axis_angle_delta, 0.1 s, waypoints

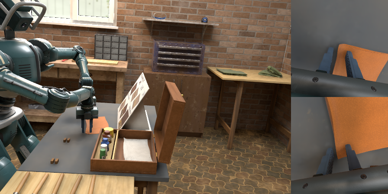R 364 98 817, 0 0 -100, 93 37 0, 28. L 291 293 815, 0 0 -100, 93 37 0, 28. Base. Camera 798 -1169 1404, -10 95 -28, 99 13 7

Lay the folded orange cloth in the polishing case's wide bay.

right position: 0.0 0.0 -0.4; rotation: -0.46 0.57 -0.68 0.7
left position: 0.0 0.0 -0.3; rotation: -0.71 -0.60 -0.36 0.1
base: 0.0 0.0 0.0
